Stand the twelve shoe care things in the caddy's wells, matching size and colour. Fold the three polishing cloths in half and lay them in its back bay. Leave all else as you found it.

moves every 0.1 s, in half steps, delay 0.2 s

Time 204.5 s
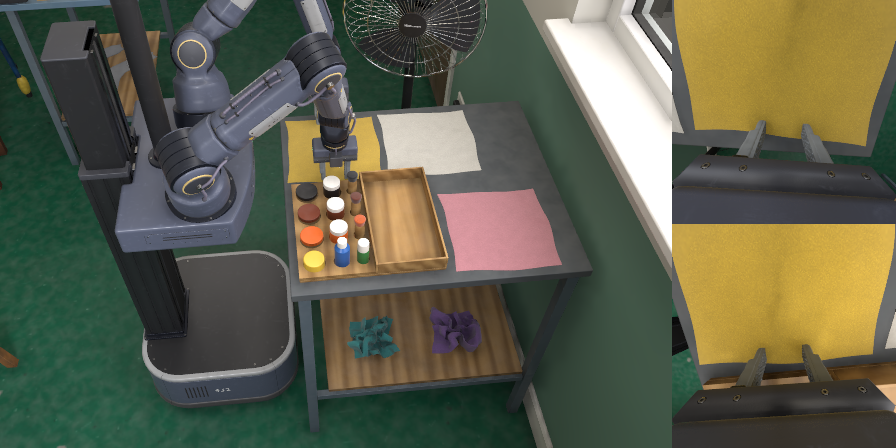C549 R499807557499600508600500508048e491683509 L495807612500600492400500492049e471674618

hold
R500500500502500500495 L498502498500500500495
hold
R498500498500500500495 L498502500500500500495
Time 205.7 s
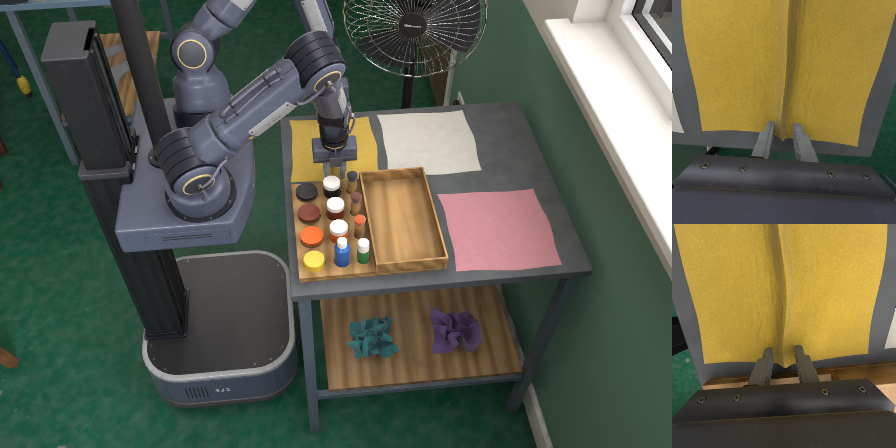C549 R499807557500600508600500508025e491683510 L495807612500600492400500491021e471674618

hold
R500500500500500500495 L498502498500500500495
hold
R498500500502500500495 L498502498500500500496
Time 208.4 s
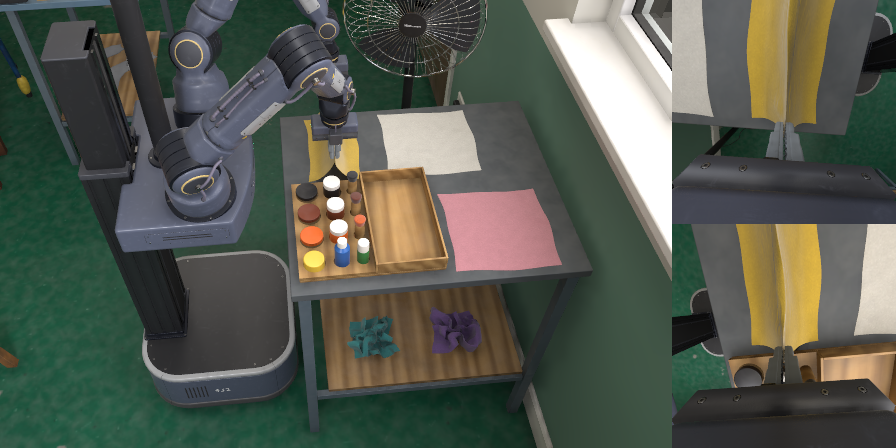C549 R499787557499600509600500509002e484673499 L495787612501600492400500491002e456661615

R498446500498500498500 L498446500e458482499
R498450500 L500450500
R498458500500500500500 L498456498
R498466500 L498466498
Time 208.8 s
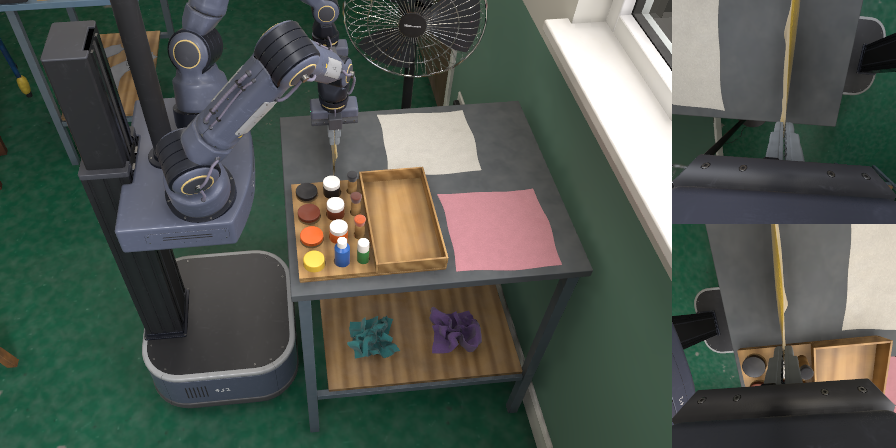C549 R499774557500600508600499509002e478667494 L495774612501600492400500491002e444655615

R498476498 L498476500
R500486498 L498486500
hold
hold
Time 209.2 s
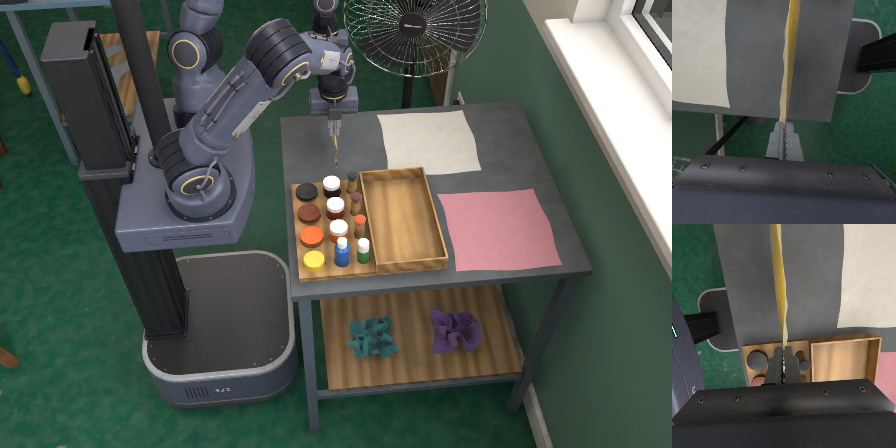C549 R499768557500600508600500509002e476665492 L495769612500600492400500491002e440654616

hold
hold
hold
hold
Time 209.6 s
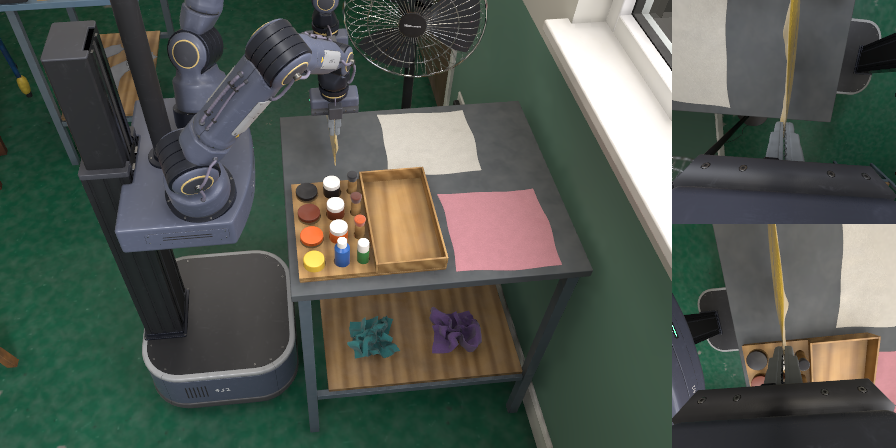C549 R499768556500600508600500509002e476665492 L495769612500600492400500491002e439654616

hold
hold
hold
hold
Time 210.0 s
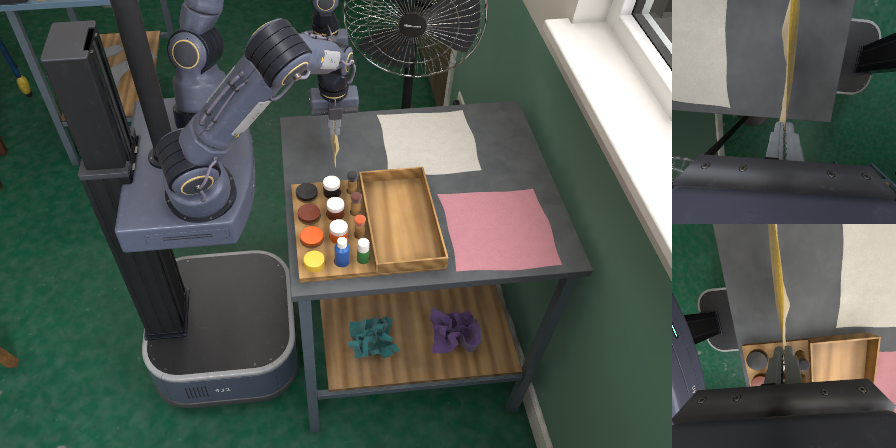C549 R499768556500600508600500509002e476665492 L495769612500600492400500491002e440654616

hold
hold
hold
hold
hold
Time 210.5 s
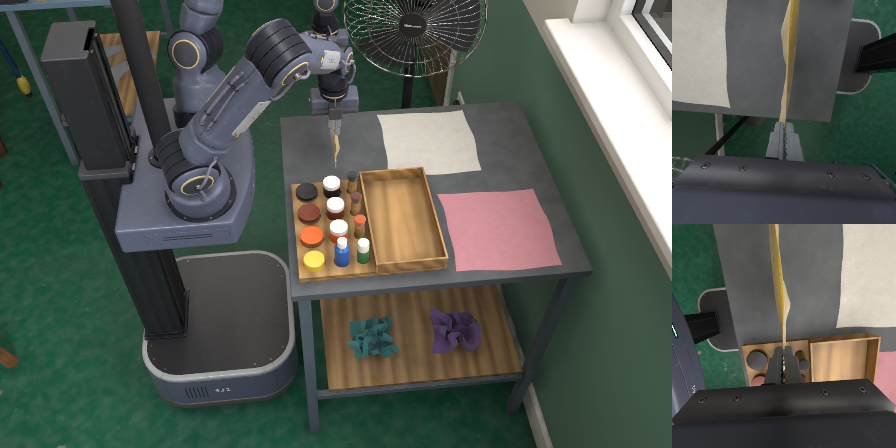C549 R499768556500600508600500509002e476665492 L495769612500600492400500491002e440654616

hold
R512498499 L512496499
R529494497 L529494497
R545492495 L547494495
R557492495 L559492495
R567490494 L567488494498500500500
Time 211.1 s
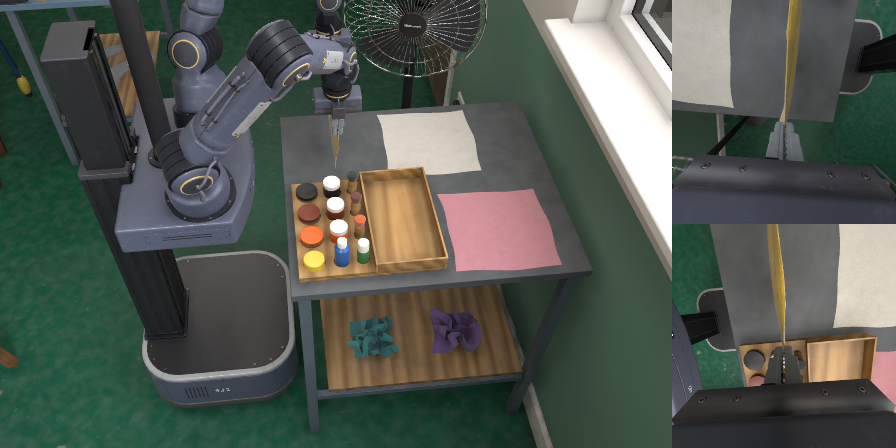C549 R504768556500600508600500509002e477666491 L499768611500600492400500491002e444655615

R569490492 L567488492
R566490486 L566490486
R567490478 L567490478
R562492467 L560492467
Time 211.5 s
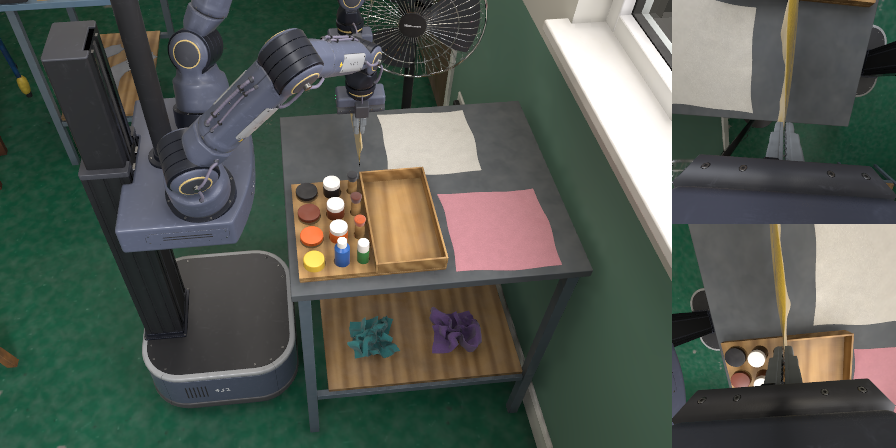C549 R516766555499600508600500509002e481670491 L512766610500600491400499491002e451658613

R557494456 L557492458e542518469
R550496449 L550494449
R543496445 L543496443
R537498438 L535498438
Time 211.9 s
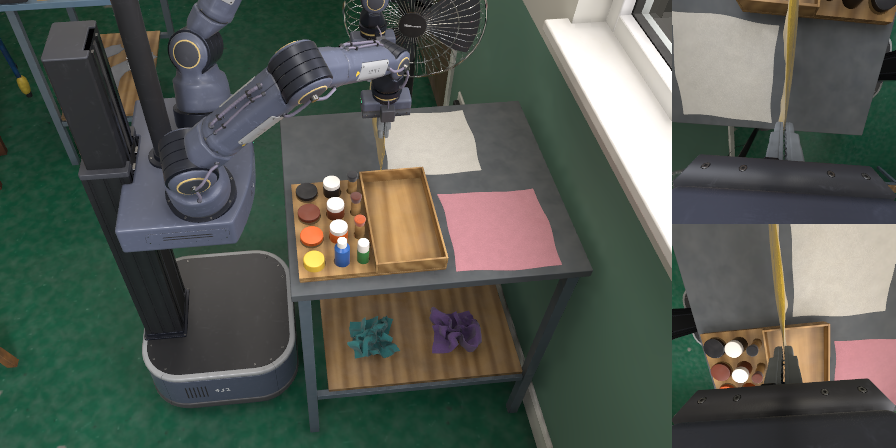C549 R530765548499600508600500509002e485673488 L526765603500600491400499491002e460662608

R534498433 L532498435
R532500433 L530498433
R530498433 L528500433
R528498435498500500500 L526500435
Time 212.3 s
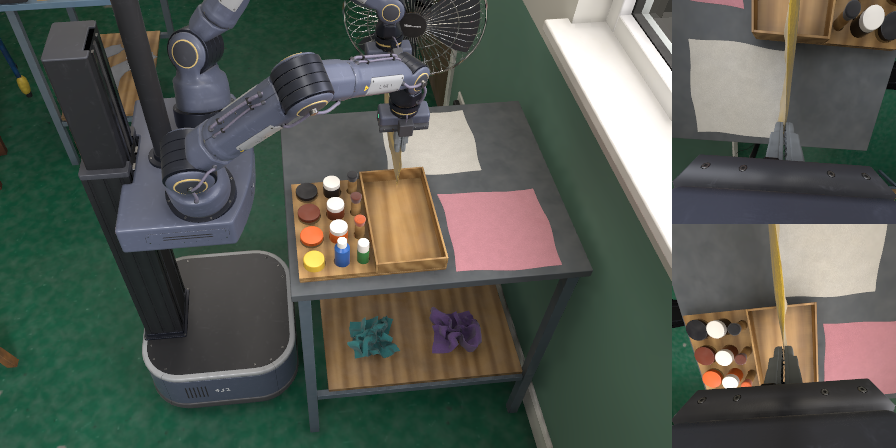C549 R539765535499600508600500509002e485675482 L534765590500600491400499491002e467666601

R528500435e504516468 L526500435
R528500435e506518468 L526500433
R530500433 L526500433
R530498435 L528498435
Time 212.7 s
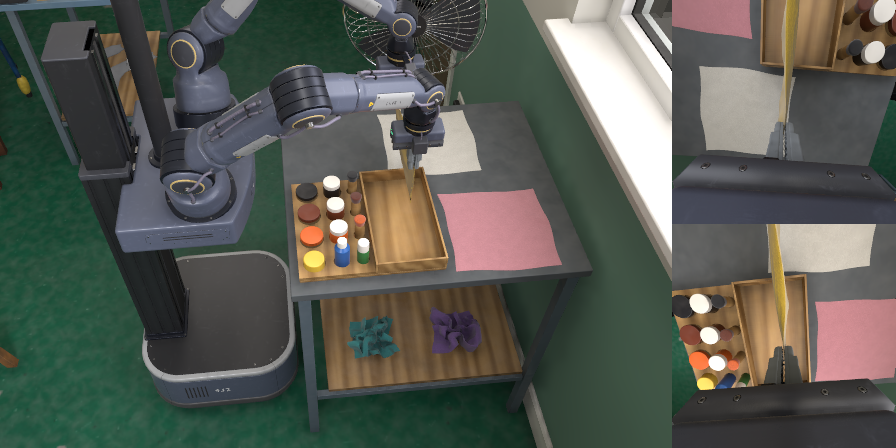C549 R546765521499600508600500509002e485677475 L540765575500600491400499491002e472670593

R528500437 L528500437
R528500435 L528500435
R528500435 L526500437e521534454
R527498441 L523498440
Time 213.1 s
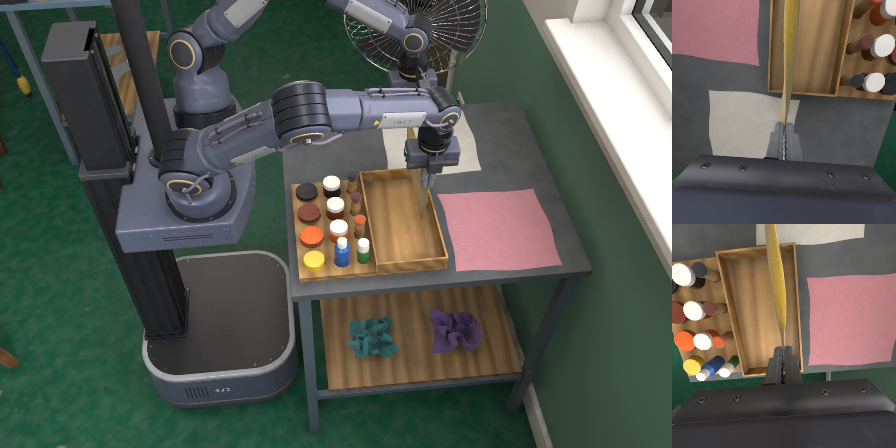C549 R552765506499600508600500509002e485680469 L547765561500600492400499491002e476675585

R522498450 L520498448
R517500462 L517500462
R509500473 L509500473
R504504486 L504506486
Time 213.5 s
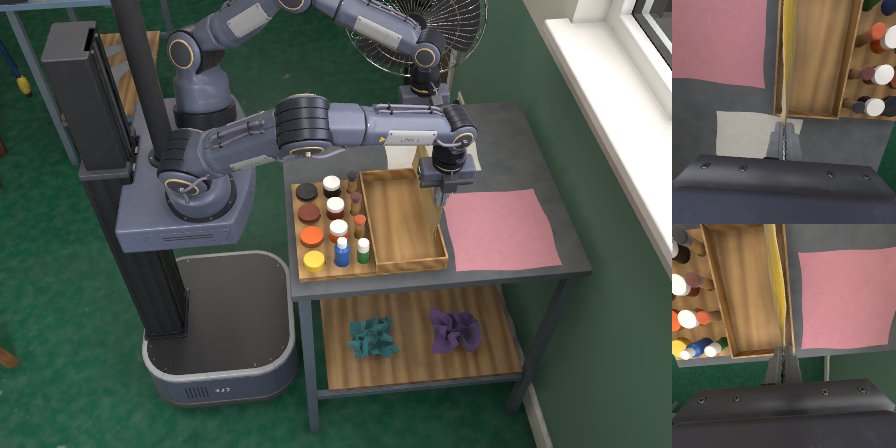C549 R558765492499600508600500509002e487684464 L552765546500600492400499491002e481684575

R500512498 L500512498
R500520502 L498522504
R498528502 L498528502
R496532502 L496532502
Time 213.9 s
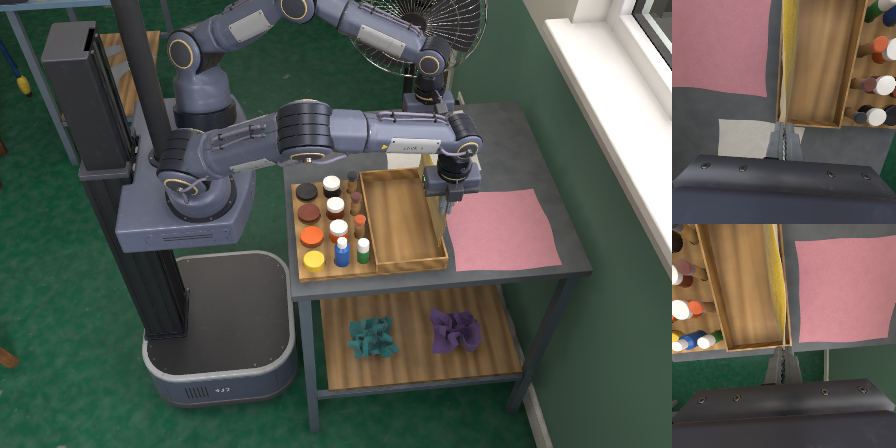C549 R560767489499600508600500509002e488685464 L554767544500600491400499491002e482686574

R494532501 L494532501
R486530500 L488530501
R480530500 L480530500
R478526499 L476526499
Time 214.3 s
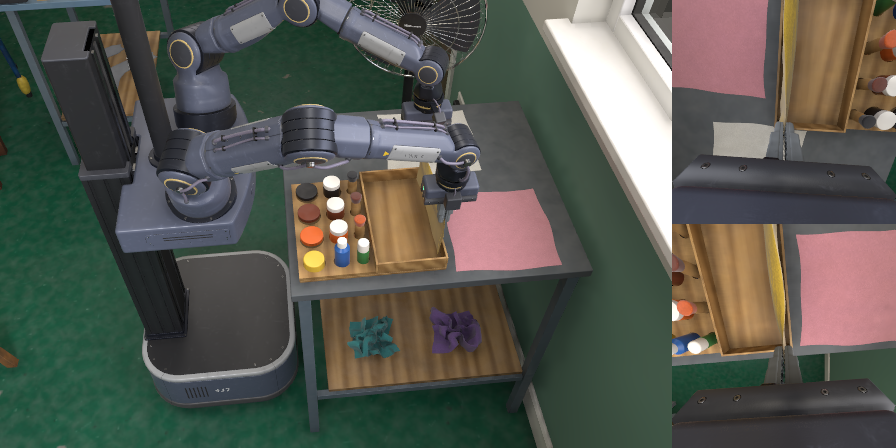C549 R559773489499600508600500509002e489687463 L553773544500600491400499491002e483687573

R476524501 L474524499
R474522499 L474524499
R472524499 L474524499
R472524499 L474524499
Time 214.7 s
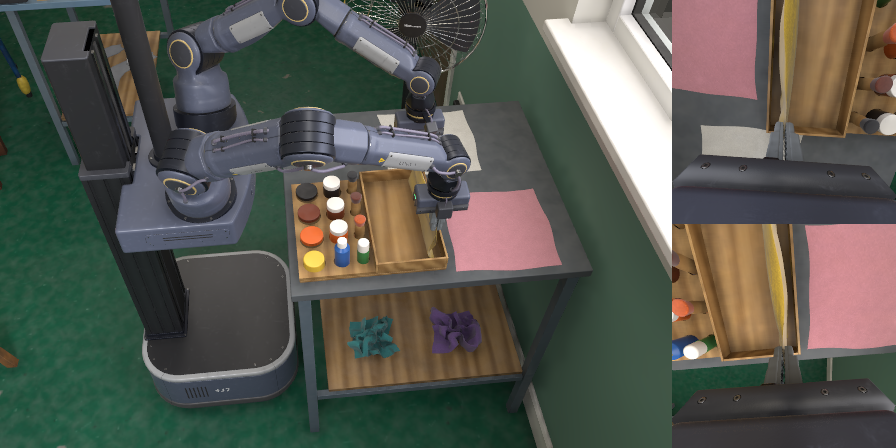C549 R555781489499600508600500509002e487687461 L548781543500600491400499491002e482686573

R474522499 L474524499
R476520499 L476522499
R478518499 L478518499
R484514500 L482512500
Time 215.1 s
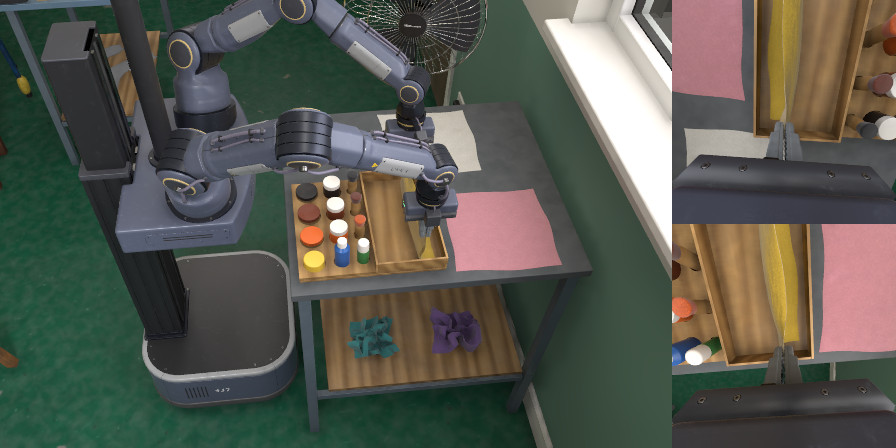C549 R550785488499600508600500509002e486686460 L544785543500600491400499491002e481685573

R488510501 L486508500
R492504501 L492504501
hold
hold
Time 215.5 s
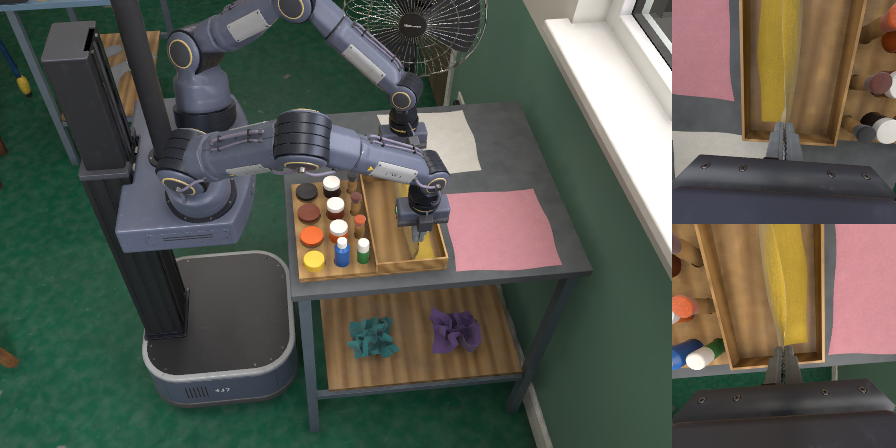C549 R546789488499600508600500509002e486686459 L540789542500600491400500491002e481684572

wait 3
R498498504 L498498504
hold
R498498504 L498500504
hold
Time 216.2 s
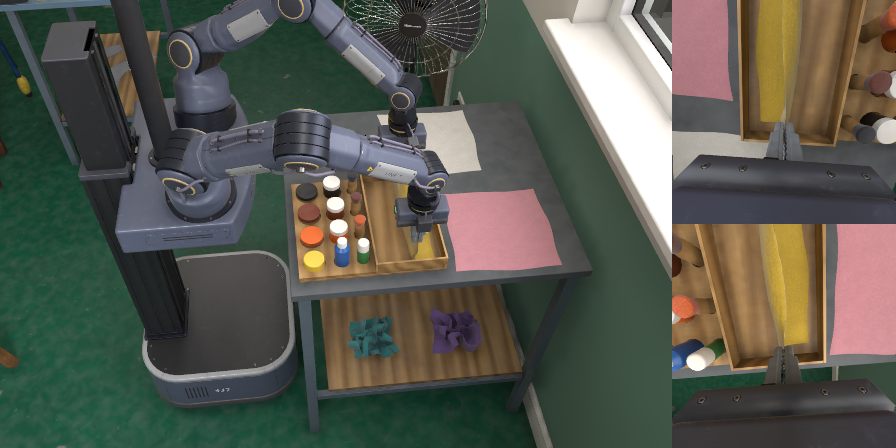C549 R546789488499600508600500509002e486686459 L540789542500600491400499491002e481684572

hold
R494502501 L494502501
R488508501 L488508501
R480514500 L480514500
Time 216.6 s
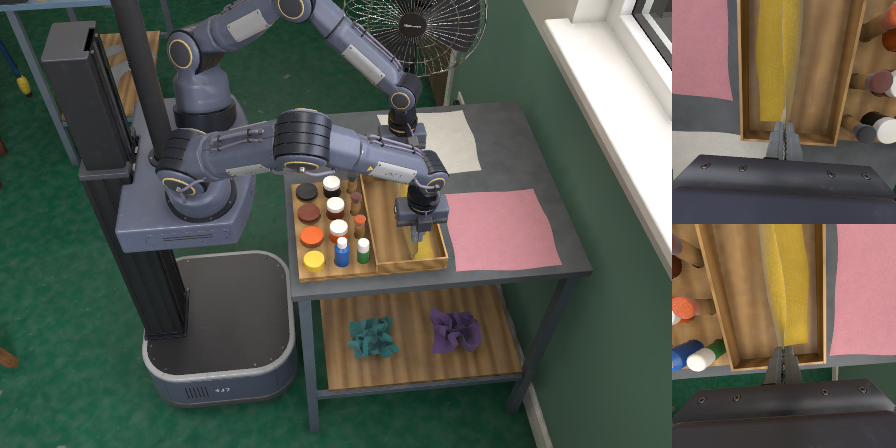C549 R546789488499600508600500509002e486686459 L540789543500600491400499491002e481684572

R476518499 L476520499
R474522497 L474522499
R474524497500502500500 L474524499
R472522499 L474522499
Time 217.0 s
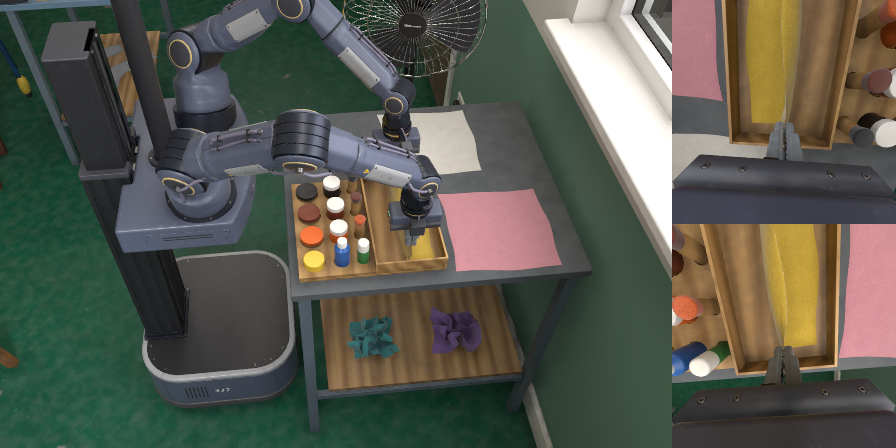C549 R542793488499600508600500509002e485686459 L536793542500600491400500491002e480684572

R472522501 L474522499502500498500
R472522499 L472524499
R472522497 L472524499
R474520499 L474520501
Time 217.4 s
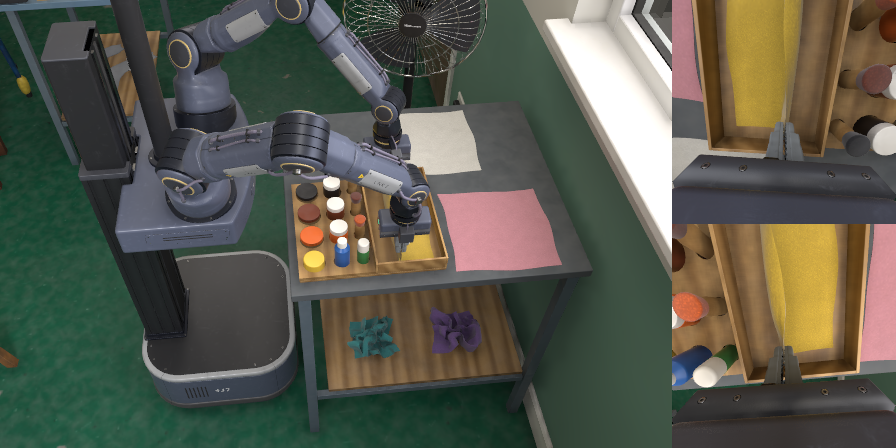C549 R537798487499600508600500508002e485686458 L531798542501600492400500491002e480684571

R478516501 L478516499
R482512500 L482512500
R486510498 L486510500e499504492
Le501506492
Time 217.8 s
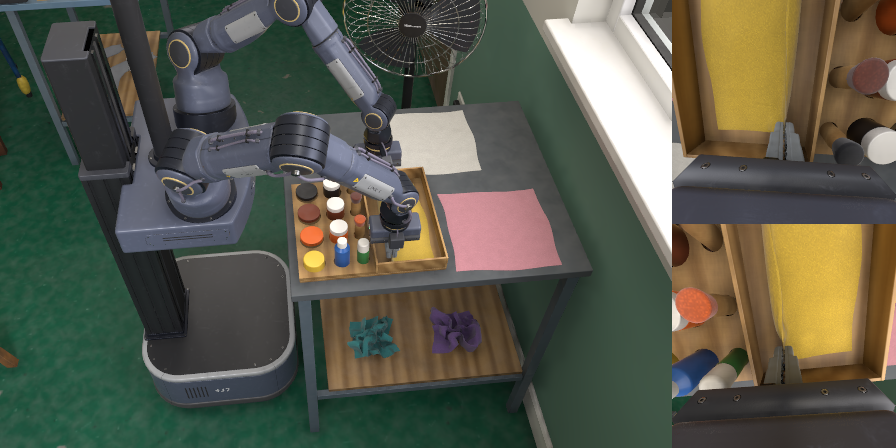C549 R532802487499600508600500508002e485686457 L526802541501600492400500491002e479684569

hold
hold
L498498502
R498498502500500500520 L498498502500500500520
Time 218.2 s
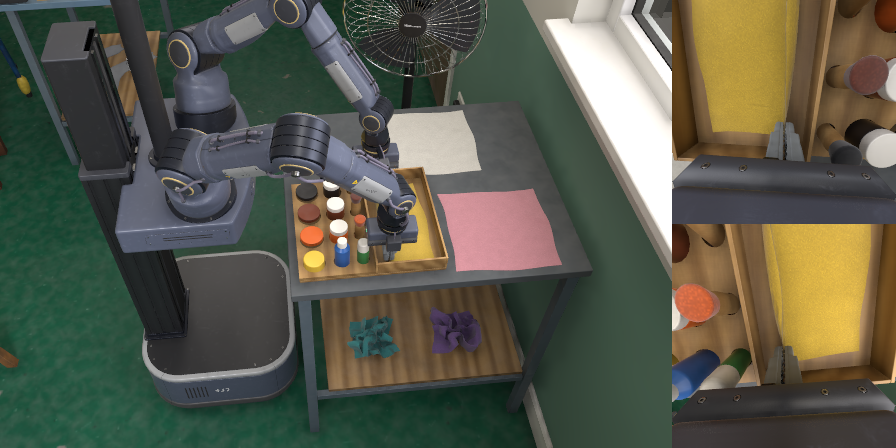C549 R531804487499600508600500508002e485686457 L525804541501600492400500491002e479684568

hold
hold
hold
hold
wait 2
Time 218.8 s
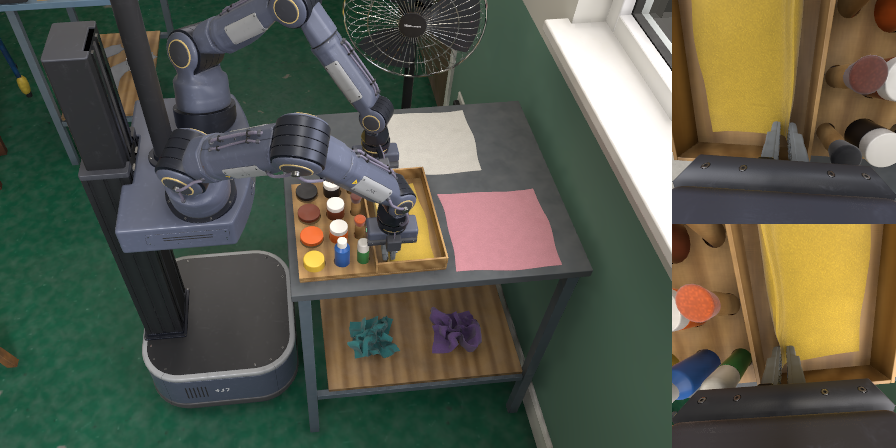C549 R531804487499600508600500508014e485686457 L525804541501600493400500491017e479684568

hold
R498484502 L498486500
R500470502 L498470500
R500454502 L498454502
R498442502 L500444504
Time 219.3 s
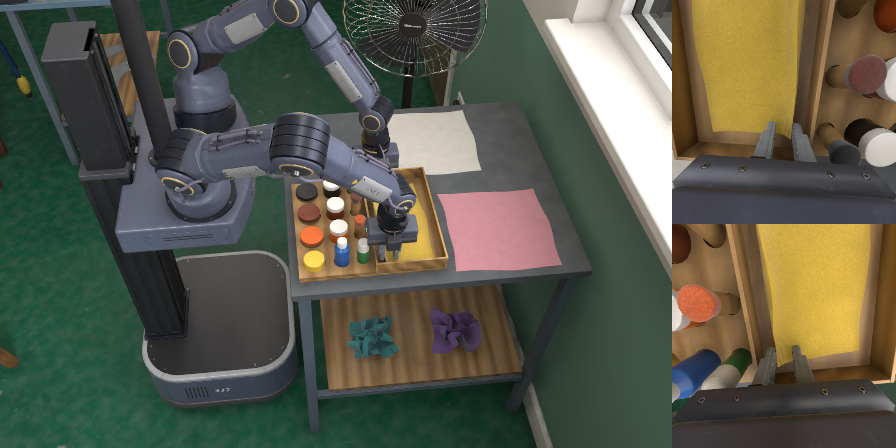C549 R531803487499600508600500508022e484686457 L525803541501600493400500491022e479684568

R500438502 L500440502
R500446502 L500446502
R500458502 L500456502
R498468502 L500468502
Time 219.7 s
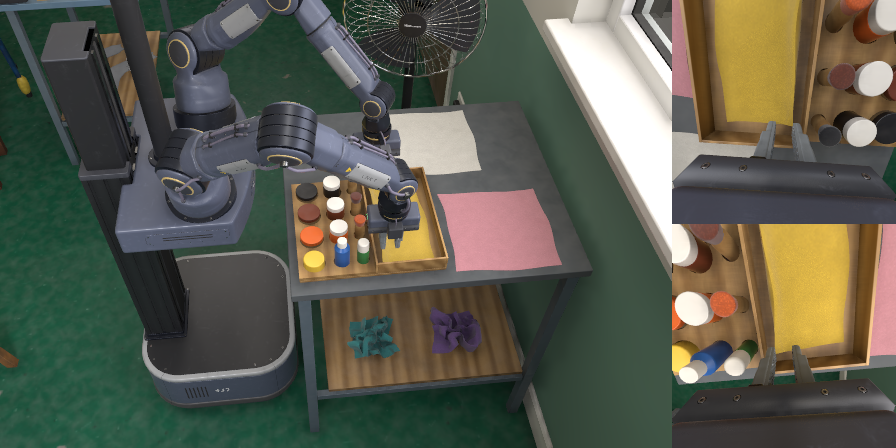C549 R531792487499600508600500508022e479680457 L525792541501600493400500491022e475677570

R498482500
L498496502
hold
hold
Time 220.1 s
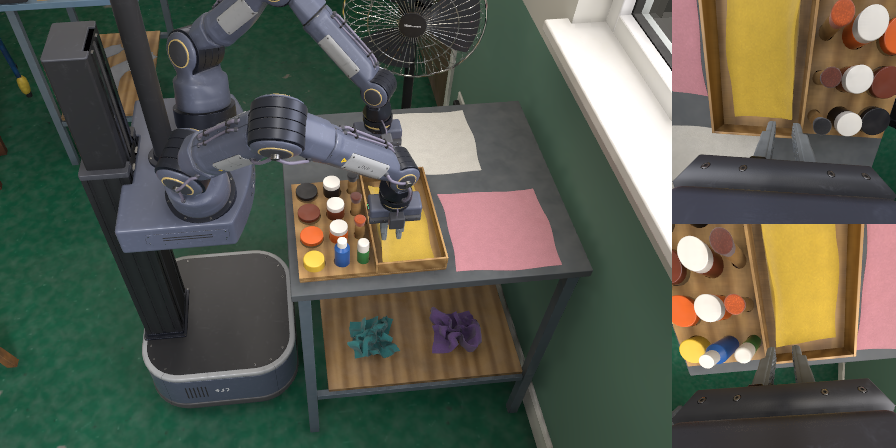C549 R531785487499600508600500508022e476676457 L525785542501600493400500491022e472674572

R506498517500500500528 L504498517498500500528
R512498536 L512498534
R522498557 L522498555
R526498570 L528498568
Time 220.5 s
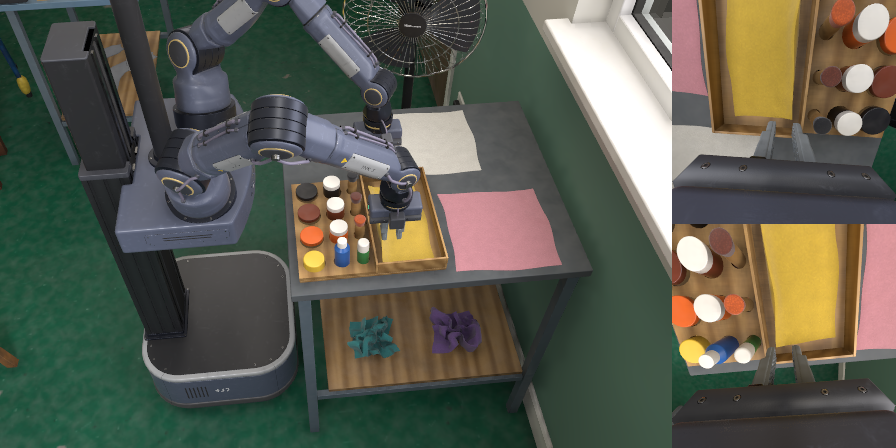C549 R532785488499600508600500508022e477677458 L526785543501600492400500491022e472674573

R531498578 L533498576e516508536
R533498580 L535500579
R533496582 L535500583
R533496582 L534498585
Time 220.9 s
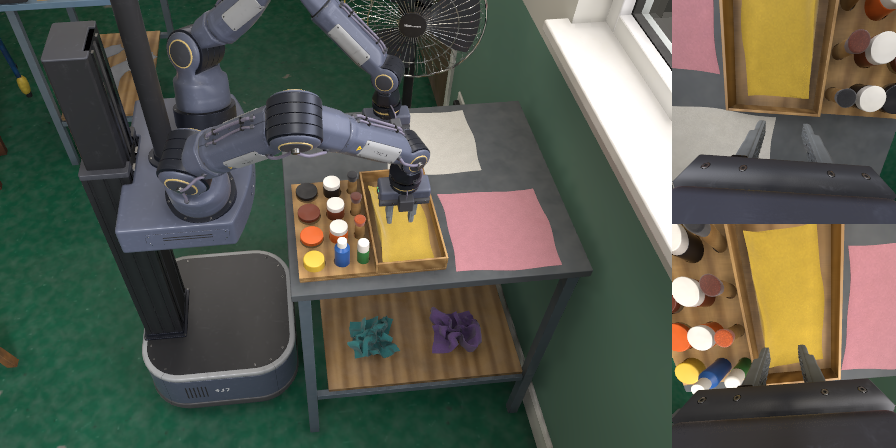C549 R538785501499600508600501508046e484680465 L532785556501600492400500491050e475675580

R532498584e537532549 L534498585
R533498580 L535498579
R533498580 L533498578
R533498580500498498500 L533498578
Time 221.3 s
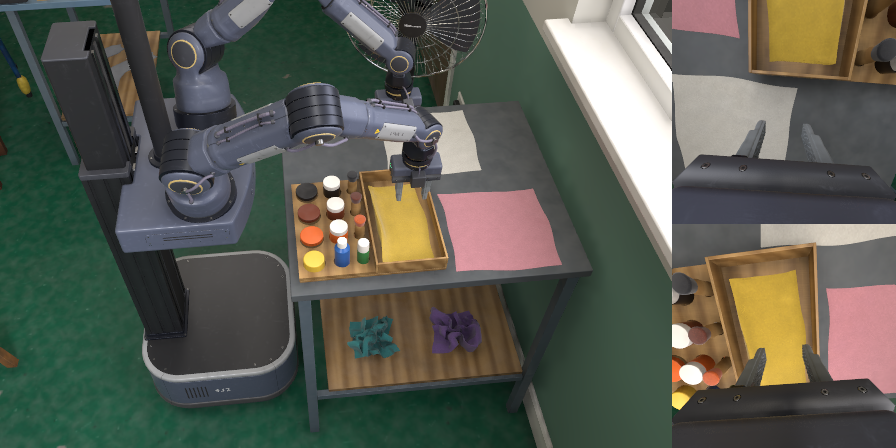C549 R546785519499600508600501508050e492685475 L541785573501600492400500491050e479678590

R533498582 L535500583
R533498580 L535500581
R533498582 L535498581
R533500580 L533498578
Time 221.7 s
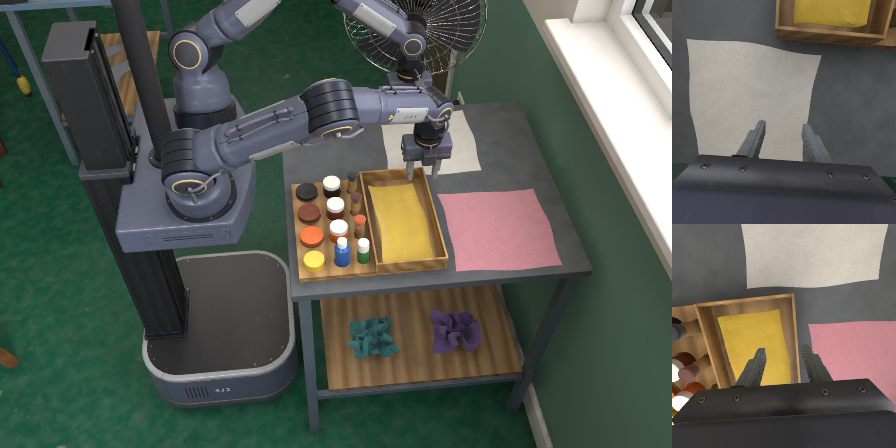C549 R555785538499600508600500509050e500694492 L550785593501600492400500491050e484684602

R533504580 L533504578
R531512576 L534514574
R525536561 L527538560
R517560540 L517560540e527564513
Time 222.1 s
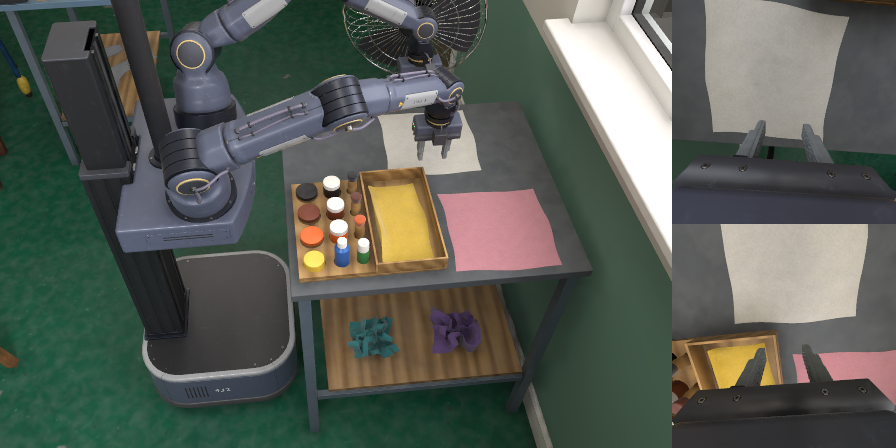C549 R562785554499600508600500509050e503702503 L557785607501600491400500491050e487690608

R508568519 L508568519e524556505
R501566506 L502566504e518548502
R498550498 L498550498e512536499
R496538496 L496538498
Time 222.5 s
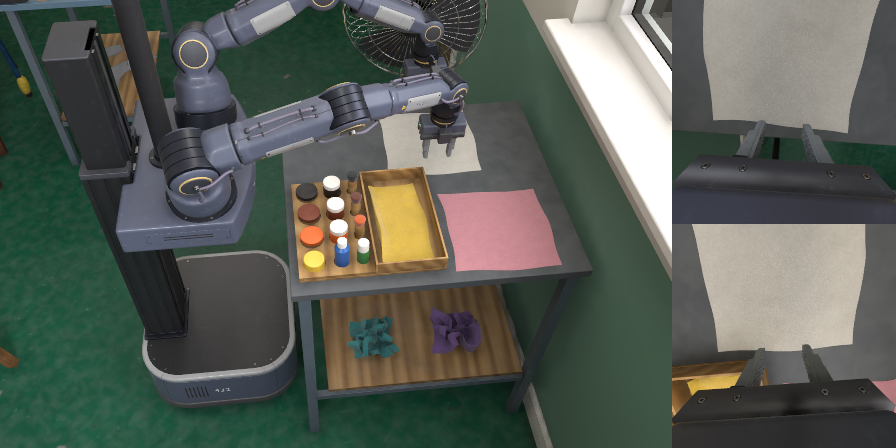C549 R566798564499600508600500509050e505718516 L562799617500600491400500491050e493704612

R498520498 L498518498
R498510498 L498510498
R498506498 L498506500
R498506498 L498506498
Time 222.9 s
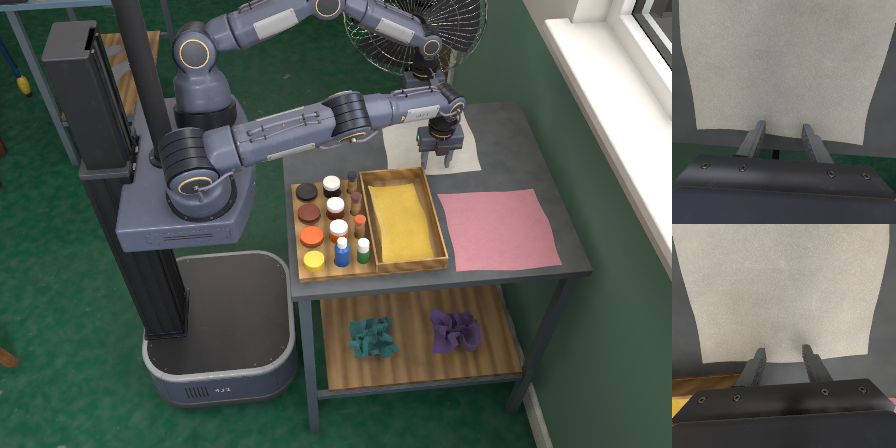C549 R566805564499600508600500509050e505722516 L562806617500600491400500491050e494708611

R498506500 L498504498
R498504498 L498504498
R496502498
hold
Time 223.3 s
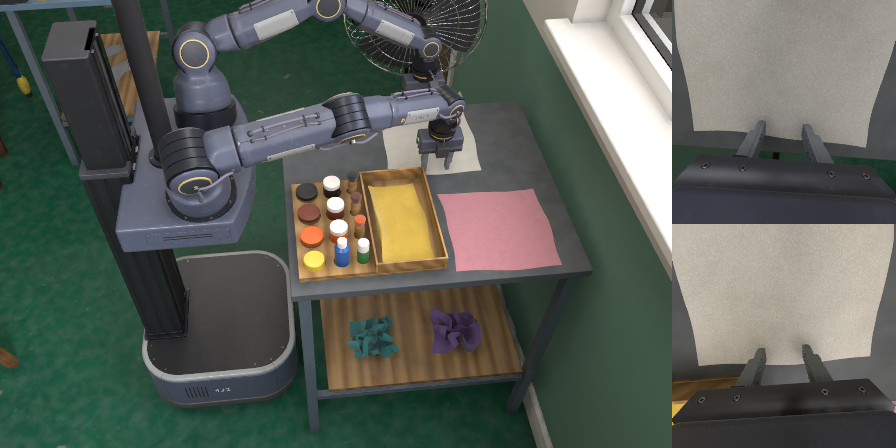C549 R566807564499600508600500509050e505723516 L562807617501600492400500491050e494709611

hold
R498500500500500500495 L498504498500500500495
hold
hold
L496504498500500500495
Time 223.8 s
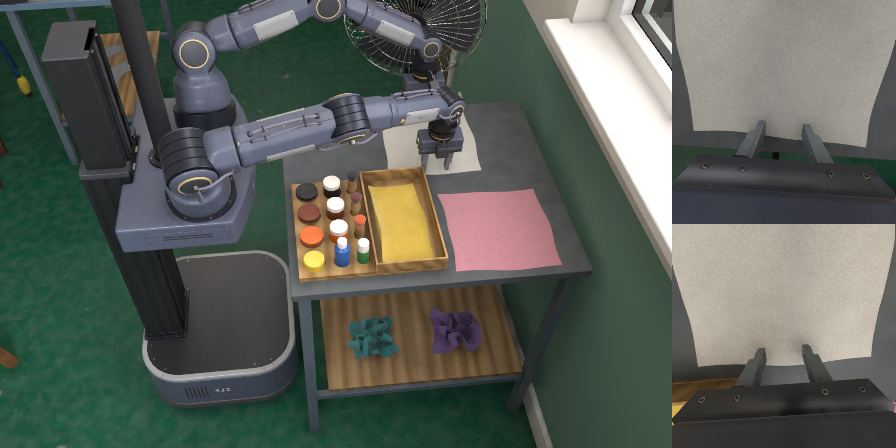C549 R566807564499600508600500509050e505723516 L562807617500600492400500491049e494709611

R496500498500500500505
R498500498500500500505 L496504498498500500495
R498500498500500500505
R498500498500500500505 L498504498500500500495
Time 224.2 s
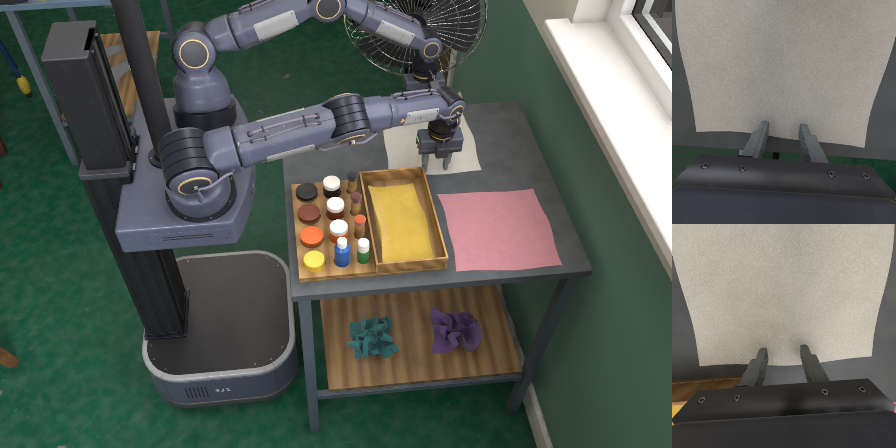C549 R566807564499600508600500509041e505723516 L562807617501600492400500491037e494709611

R498500498500500500505
R498500500500500500505 L496504498500500500495
R498500500500500498505
R498500500500500498505 L496504498500500500495
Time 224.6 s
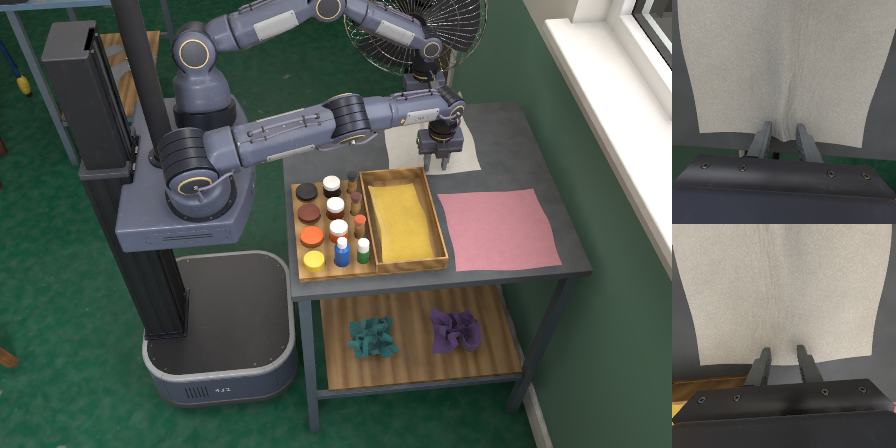C549 R566807563499600508600500509031e505724517 L562807617501600492400500491029e494709611

R498500498500500500505
R498500498500500500505 L498504500500500500495
R498500498500500500505
R498500500500500500505 L496504500500500500495
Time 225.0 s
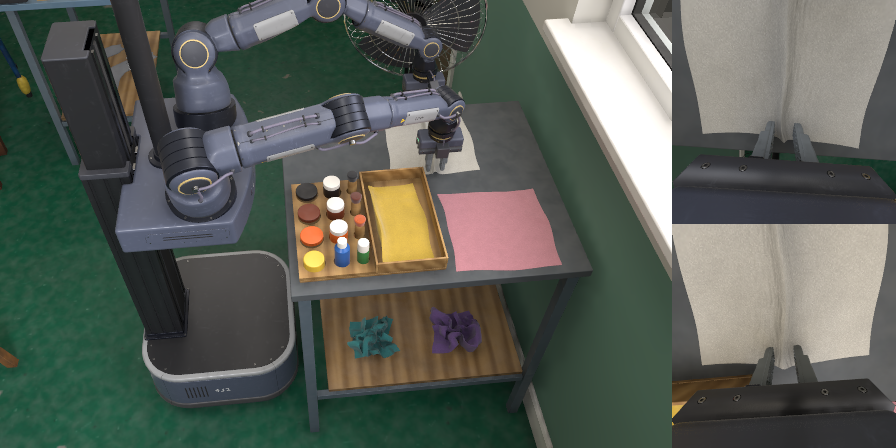C549 R566807563499600507600500509022e505723517 L562807617501600492400500491020e494709611

R498500500500500500505
R498500500500500500505 L496504498500500500495
R498500498502500500505
R498500498502500500505 L498504498500500500496
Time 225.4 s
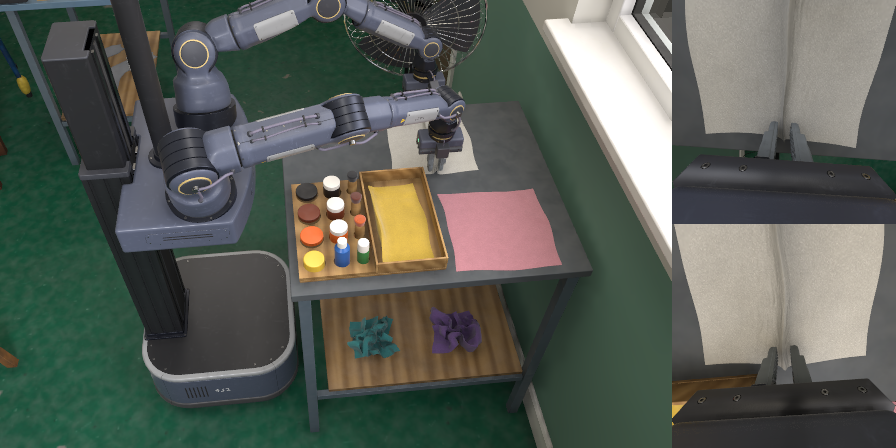C549 R566807564499600507600500509013e505724517 L562807617501600492400500491012e494709611

R496500498500500500505
R496500500500500500505 L496504500500500500497
R498500500500500500505
R498500500500500498505 L496504500500500500497
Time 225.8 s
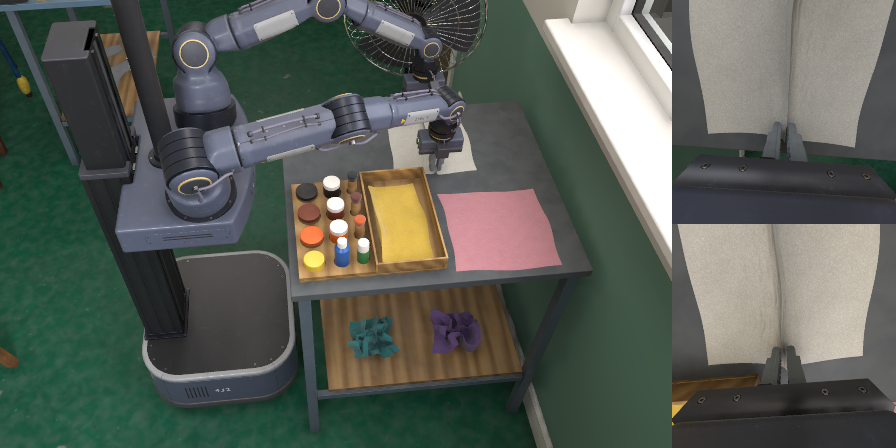C549 R566807563499600508600500509004e505723516 L562807617501600492400500491003e494709611

R498500500500500498505
R498500498500500500505
L496504498500500500505
hold
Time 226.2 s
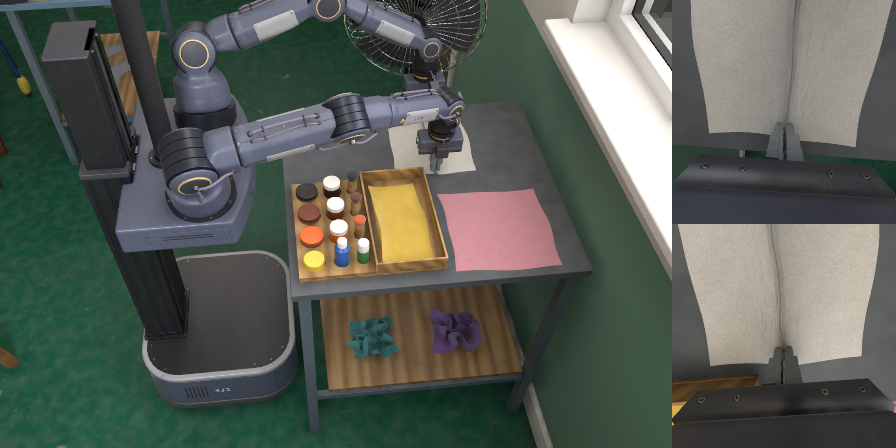C549 R566807563499600508600500509002e505723516 L562807617501600492400500491002e494709611

hold
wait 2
R498488500 L496492500
R498474498 L496478500
R496456498 L496458498
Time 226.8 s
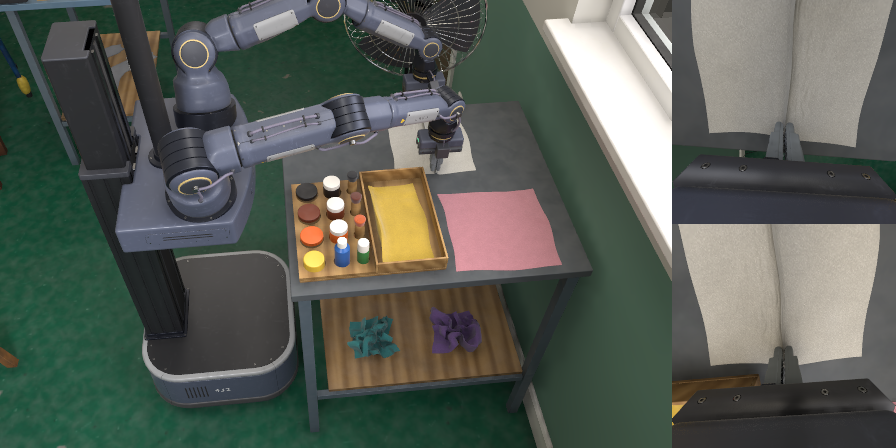C549 R566807563499600508600500509002e505723516 L562807617501600492400500491002e494708611

R496444498 L496442498
R496436498 L496436500500500502500
R496436498 L498436500
R498434498 L500434500
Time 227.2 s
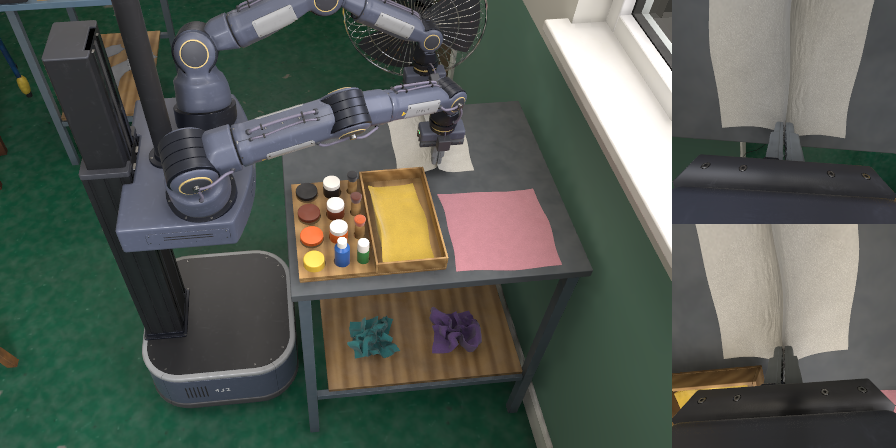C549 R566799563499600508600500509002e505718515 L562800617501600492400500491002e492703611

R498434498 L496434498
R496434498 L496434500
R496436498 L498436500
R496436498 L498436500
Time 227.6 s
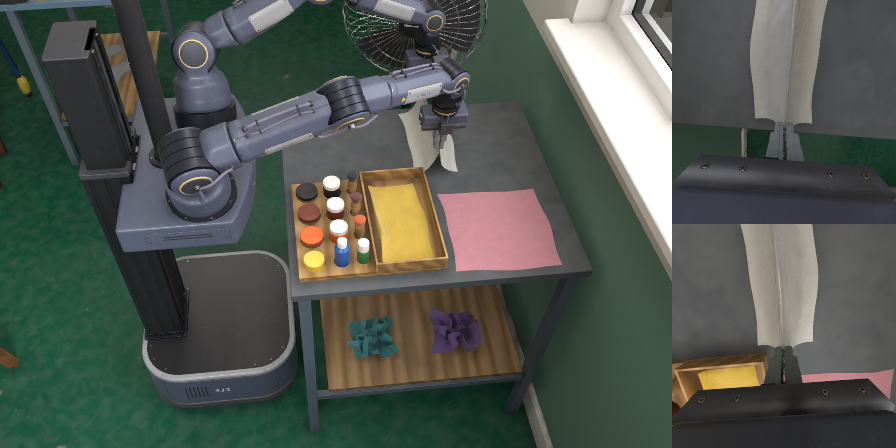C549 R566784563499600508600500509002e503708514 L562784617500600491400500491002e489695611

R496436496 L498436496
R496444483 L496442483
R496452467 L494452469
R494472449 L493472453
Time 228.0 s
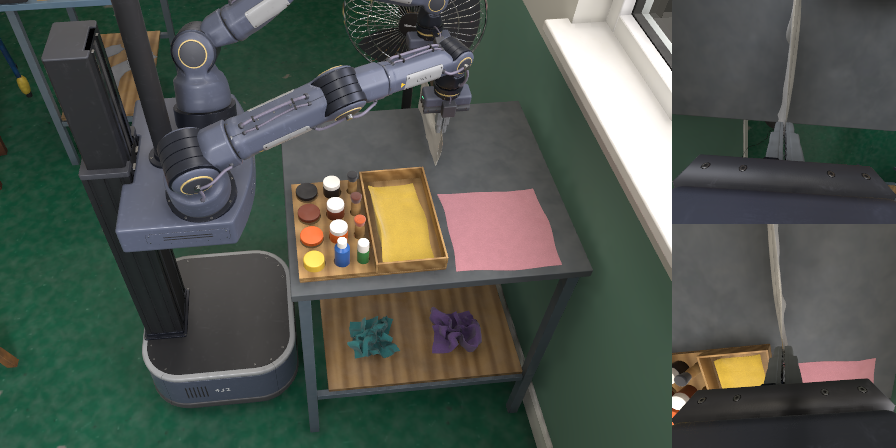C549 R566772563499600508600500509002e501704514 L562772617500600491400500491002e487691611

R493490439e499474443 L493490441
R494498435e501480442 L494498435
R494498435 L491498437
R494498435 L491498437
